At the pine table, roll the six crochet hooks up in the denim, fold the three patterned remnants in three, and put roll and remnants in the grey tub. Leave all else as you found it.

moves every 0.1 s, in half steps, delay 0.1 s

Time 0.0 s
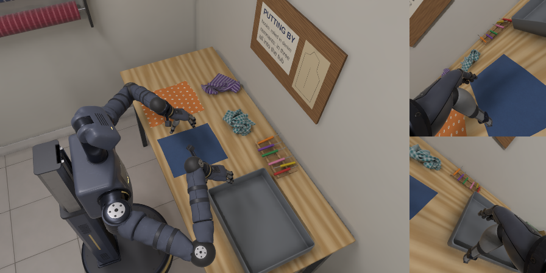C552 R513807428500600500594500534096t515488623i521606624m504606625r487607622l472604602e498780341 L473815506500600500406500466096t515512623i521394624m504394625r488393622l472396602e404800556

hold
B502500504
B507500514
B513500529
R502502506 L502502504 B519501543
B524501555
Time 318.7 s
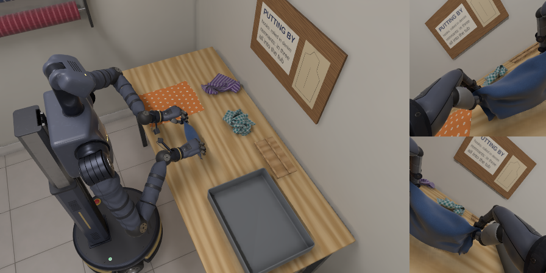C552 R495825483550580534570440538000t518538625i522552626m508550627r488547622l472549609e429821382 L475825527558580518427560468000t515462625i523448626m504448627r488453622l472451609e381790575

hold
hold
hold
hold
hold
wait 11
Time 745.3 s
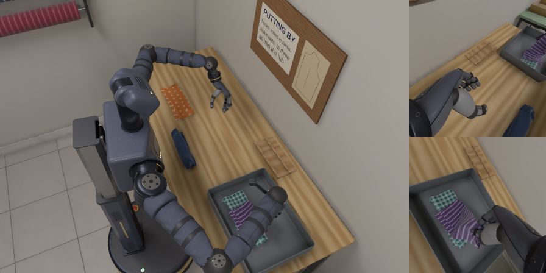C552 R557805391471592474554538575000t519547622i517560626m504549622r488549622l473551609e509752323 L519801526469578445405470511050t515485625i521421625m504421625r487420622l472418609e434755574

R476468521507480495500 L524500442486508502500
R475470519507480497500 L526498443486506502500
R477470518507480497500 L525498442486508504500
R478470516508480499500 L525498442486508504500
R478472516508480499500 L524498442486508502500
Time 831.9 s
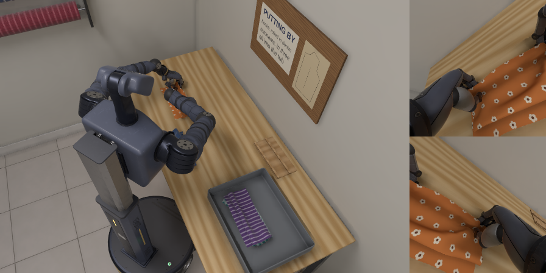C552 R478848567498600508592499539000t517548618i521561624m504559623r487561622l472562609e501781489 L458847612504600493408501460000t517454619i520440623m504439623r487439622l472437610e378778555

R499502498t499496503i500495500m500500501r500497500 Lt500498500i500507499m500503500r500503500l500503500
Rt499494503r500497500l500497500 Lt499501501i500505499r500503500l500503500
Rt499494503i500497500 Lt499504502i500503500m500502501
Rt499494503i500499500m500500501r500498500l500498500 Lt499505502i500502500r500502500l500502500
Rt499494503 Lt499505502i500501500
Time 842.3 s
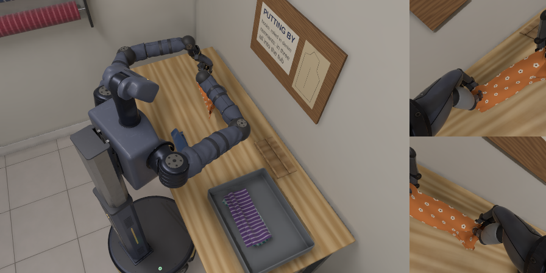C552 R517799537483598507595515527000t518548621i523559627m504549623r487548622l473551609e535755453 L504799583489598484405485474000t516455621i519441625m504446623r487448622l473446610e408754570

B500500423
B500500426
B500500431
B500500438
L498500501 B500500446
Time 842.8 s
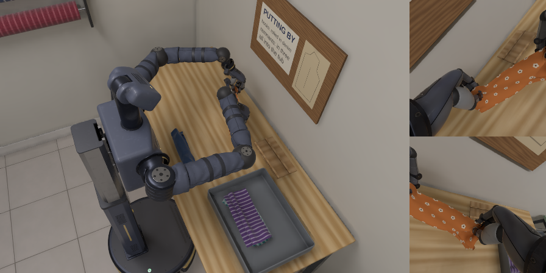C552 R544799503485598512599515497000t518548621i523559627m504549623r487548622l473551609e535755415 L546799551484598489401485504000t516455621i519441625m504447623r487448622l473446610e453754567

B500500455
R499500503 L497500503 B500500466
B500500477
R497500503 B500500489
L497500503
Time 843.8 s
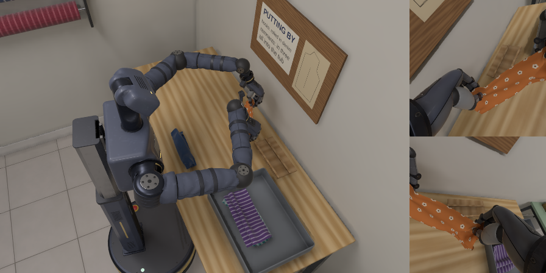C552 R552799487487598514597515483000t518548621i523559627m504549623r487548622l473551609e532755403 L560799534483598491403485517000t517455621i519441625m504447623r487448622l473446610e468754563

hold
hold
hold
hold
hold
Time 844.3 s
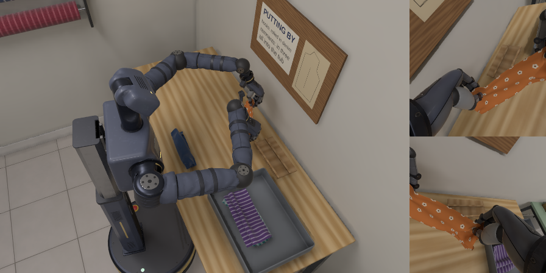C552 R552799487487598514597515483000t518548621i523559627m504549623r487548622l473551609e532755403 L560799534483598491403485517000t517455621i519441625m504447623r487448622l473446610e468754563

R499498483500498500500 L496498484500498500500
R498498464500496500500 L490496465500494500500
R499496442500492500500 L485494443500492500500
R499494425500490500500 L481492428500490500500
R498492418500488500500 L478492422500490500500
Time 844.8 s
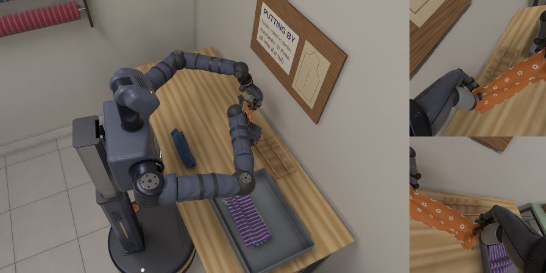C552 R552798478487598513598515487000t518548621i523559627m504549623r487548622l473551609e534755395 L557798525484598490402485513000t516455621i519441625m504447623r487448622l473446610e467754563

R497494421501488502500e502498412 L478494422500490500500
R496494424501490502500e498496416 L477496425500488500500
R495496426500490500500e493498416 L477496425500488500500
R494496424500488500500e488496420 L477496423500490500500
R494496424498488501500 L475496424501490502500
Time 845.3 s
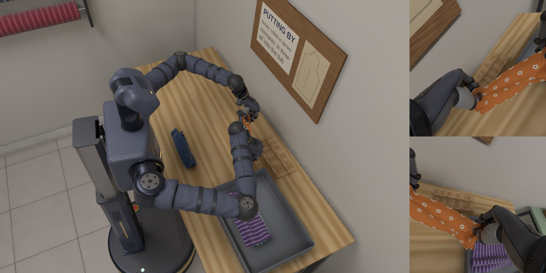C552 R550797456486598513599515498000t518548621i523559627m504549623r487548622l473551609e534755372 L551797504485598488401485502000t516455621i519441625m504447623r487448622l473446610e471753561

R494496424498488501500 L475496424501488502500
R493498425500490500500 L475498426498488501500e533492475
R493500425500490500500 L475498424498490501500
R493500425500490500500 L475498424500490500500
R493500425501490502500e458490420 L474500422500490500500
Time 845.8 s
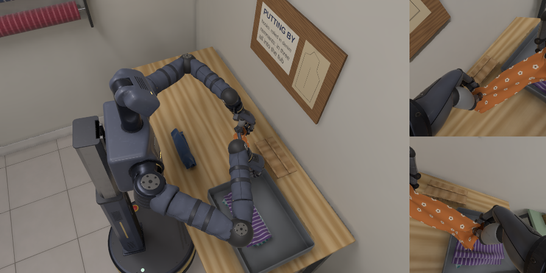C552 R549796436485598511599514508000t518548621i523559627m504549623r487548622l473551609e528755350 L545796483486598487402485492000t516455621i519441625m504447623r487448622l473446610e479752555

R492500423499490503500 L473500420500490500500
R489500422498488501500 L473500420500490500500
R490500424500488500500 L471500421500490500500
R490500424500490500500 L469500422500490500500
R489500427500490500500 L470500424501490502500
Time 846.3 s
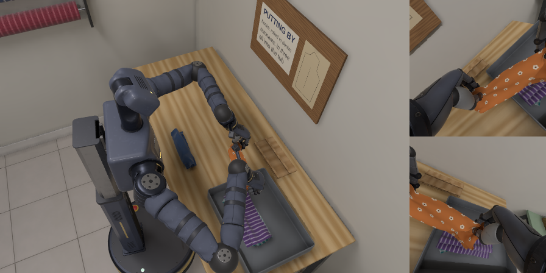C552 R546797415483598509597515518000t518548621i523559627m504549623r487548622l473551609e514753328 L537796462488598485403485482000t516455621i519441625m504447623r487448622l473446610e491753543

R486498430500490500500 L471500425501490502500
R487500432500490500500 L470500428500490500500
R486500436500490500500 L470500433500490500500e532496432
R484498442501490502500 L469500437500490500500
R481498445501490502500 L468498440500490500500e524492438
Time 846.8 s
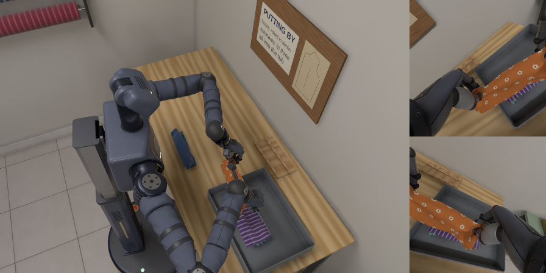C552 R542796396483598508595515527000t518548621i523559627m504549623r487548622l473551609e495750313 L529796442489598484405485473000t516455621i519441625m504447623r487448622l473446610e501753525

R480500448498492501500 L465500443500492500500e521474437
R479502450498492501500 L466500445500492500500e519460442
R480502452500492500500 L467502447500492500500e516460439
R481502454500494500500 L468502449499494503500e512476441
R480504456501494502500 L467502451499494503500e509494444
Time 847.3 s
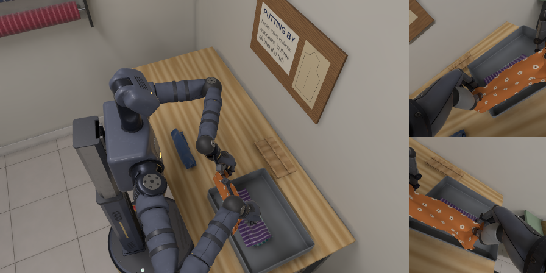C552 R537797382482598506593515535000t518548621i523559627m504549623r487548622l473551609e478746305 L520797427490598484407485465000t516455621i519441625m504447623r487448622l473446610e507746508

R478504464501492502500 L466504460500492500500e506500448
R476504469498492501500 L466504466500492500500e504490457
R472508475 L469508472e502492464
R470512480499498503500 L469512478499498503500
R472518484 L472518484
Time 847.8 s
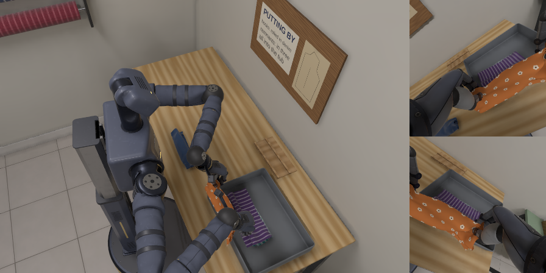C552 R530798373481598504590516539000t518548621i523559627m504549623r487548622l473551609e465742302 L511798417490598483410484460000t516455621i519441625m504447623r487448622l473446610e508744495

R478524488499500503500 L478524488499500503500
R489528494498500505500 L487528495498500505500
R497530499499500507500 L497530499496500506500
R505532502499500507500 L508532503496500506500
R510532504496500506500 L510532504497500508500
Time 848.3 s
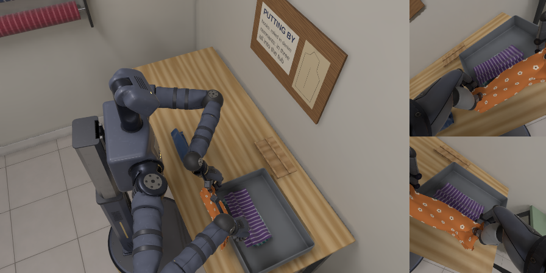C552 R526806371476597503590521539000t518548621i523559627m504549623r487548622l473551609e461740301 L507805414486597481410479460000t516455621i519441625m504447623r487448622l473446610e508749492

R510528504494500507500 L510528504497500508500
R513524505497500508500 L513524505497500508500e497530519
R521522509497500508500 L521522509497500508500e494542522
R528518510495500509500 L526518511495500509500
R533516512495500509500 L534516514495500509500
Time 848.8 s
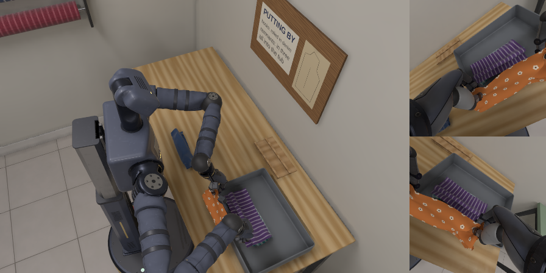C552 R530813372469595500588528539000t518548621i523559627m504549623r487548622l473551609e471744303 L511812416479595478412471461000t516455621i519441625m504447623r487448622l473446610e507757496

R536516513497502508500 L538516514497502508500
R538516514497502508500 L538516514497502508500
R538514514497500508500 L538516514495500509500
R536514513497500508500 L538516514495500509500
R534516514496500506500 L536516513497500508500
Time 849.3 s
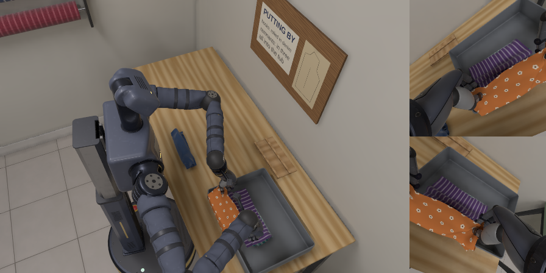C552 R540817376461592497585537537000t518548621i523559627m504549623r487548622l473551609e485750307 L522817419471592474415463463000t516455621i519441625m504447623r487448622l473446610e506761503

R533516512496500506500 L533516512497500508500
R531518511497500508500e543512525 L531516513496500506500
R531518511497500508500e540506524 L531518511496500506500
R531516511496502506500e536510524 L531518511497500508500
R528516510496502506500 L531518511497500508500
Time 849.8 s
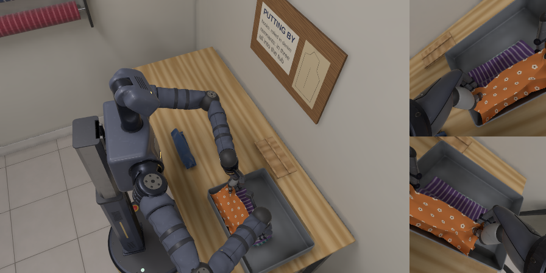C552 R549822379455589494582544535000t518548621i523559627m504549623r487548622l473551609e496753313 L530822422464589471418455465000t516455621i519441625m504447623r487448622l473446610e505764506

R526518511497500508500 L529516512498500505500
R523514508496500506500 L524514510498502505500
R516510506497500503500 L516510506
R508504503 L508504503498500501500
hold
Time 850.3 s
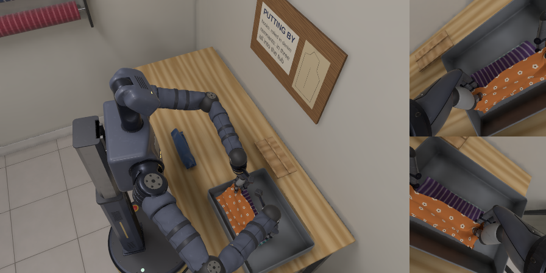C552 R555825381450586492580550534000t518548621i523559627m504549623r487548622l473551609e504757319 L536825425459586470420450467000t516455621i519441625m504447623r487448622l473446610e504766506

hold
hold
hold
R505500502 L505500502501500502500
R510500504499502503500 L513500505
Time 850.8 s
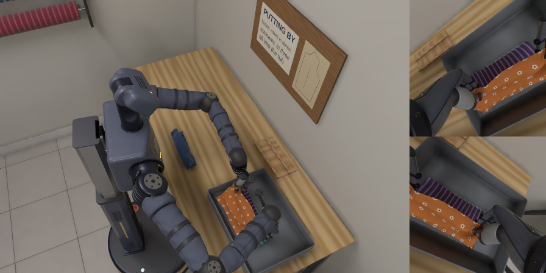C552 R555825381450586492580549533000t518548621i523559627m504549623r487548622l473551609e504757319 L537825425459586470420450467000t516455621i519441625m504447623r487448622l473446610e504766506

R518500506 L520500507499502503500
R521500509499502503500 L525500509497502503500
R523500508500502504500 L525500509497502503500
R523500508500502504500 L524502510499502503500
R523504508497502503500 L524506510500502504500
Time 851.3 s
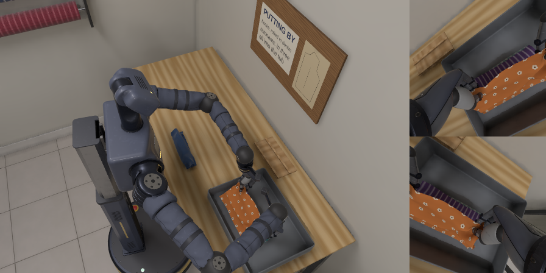C552 R560825382447585492579552532000t518548621i523559627m504549623r487548622l473551609e508758323 L543825427456585469421448468000t516455621i519441625m504447623r487448622l473446610e504766505

R521510509497502503500 L523510508498502505500e503494492
R521516509498500505500 L523514508e502500490
R520520507498500505500 L523518508499500503500e500508489
R518520508 L519520509500500504500
R516520506499502503500 L518520508499500503500
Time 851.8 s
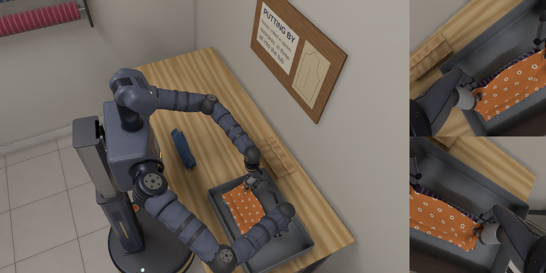C552 R566829384443582491577556530000t519548621i523559627m504549623r487548622l473551609e514760329 L549829429453582469423444470000t516455621i519441625m504447623r487448622l473446610e505767503

R515520505 L518520506499502503500
R513520505 L515522505499502503500
R510518504498500501500 L510518504
R507514501 L508512503
R503506501 L505506502
